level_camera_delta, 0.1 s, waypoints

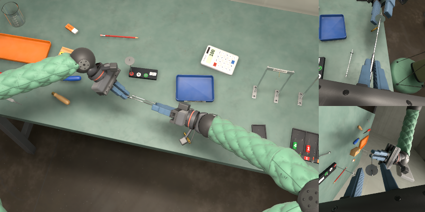R -8 1303 545, -90 15 41, -35 -80 -48, 36. L -130 1315 601, 65 70 -30, -41 0 -91, 8. Camera 1497, 0 92 39, 100 0 0

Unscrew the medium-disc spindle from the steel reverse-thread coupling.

R500501500502500500498 L500500500500500500492
